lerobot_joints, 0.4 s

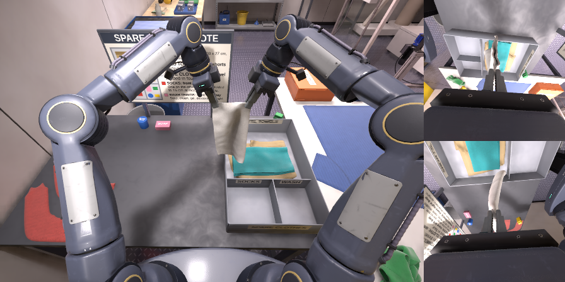R joints 4 35 31 60 -17 89 -68, 547 -120 405, 0 34 -94, -100 0 0, 7. L joints -2 51 57 53 -41 93 -46, 547 -10 406, 0 -34 -94, 100 0 0, 4. Torso joints 573. Base. Head 0 49. Camera 52 0 784, 66 0 -75, 0 -100 0
{"right_j1.pos": 3.9, "right_j2.pos": 35.1, "right_j3.pos": 30.8, "right_j4.pos": 59.6, "right_j5.pos": -17.2, "right_j6.pos": 89.0, "right_j7.pos": -67.7, "right_grip.pos": 6, "left_j1.pos": -2.0, "left_j2.pos": 50.6, "left_j3.pos": 57.2, "left_j4.pos": 53.2, "left_j5.pos": -40.6, "left_j6.pos": 92.6, "left_j7.pos": -45.7, "left_grip.pos": 3, "t1.pos": 573.2, "forward.pos": 0.0, "left.pos": 0.0, "turn_left.pos": 0.0, "pan.pos": 0.0, "tilt.pos": 48.7}

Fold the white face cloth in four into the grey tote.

{"right_j1.pos": 3.8, "right_j2.pos": 35.1, "right_j3.pos": 30.8, "right_j4.pos": 59.6, "right_j5.pos": -17.3, "right_j6.pos": 89.0, "right_j7.pos": -67.6, "right_grip.pos": 4, "left_j1.pos": -1.7, "left_j2.pos": 50.5, "left_j3.pos": 57.3, "left_j4.pos": 53.3, "left_j5.pos": -40.6, "left_j6.pos": 92.6, "left_j7.pos": -45.8, "left_grip.pos": 0, "t1.pos": 573.2, "forward.pos": 9.7, "left.pos": -90.3, "turn_left.pos": 0.2, "pan.pos": 0.1, "tilt.pos": 48.6}
